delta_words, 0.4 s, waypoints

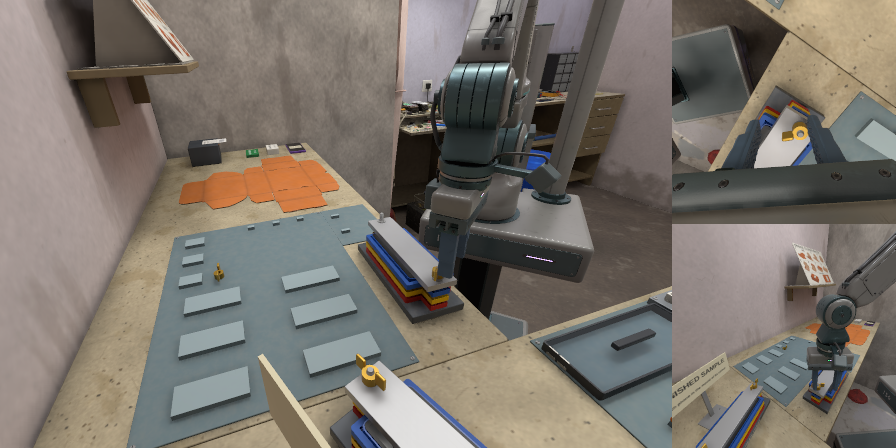R 161 278 399, 0 100 0, -57 0 -82, 49. Base. Camera 371, -2 47 88, 100 4 0

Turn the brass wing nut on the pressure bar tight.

R left 24 away 24 tipaway 0 open 1
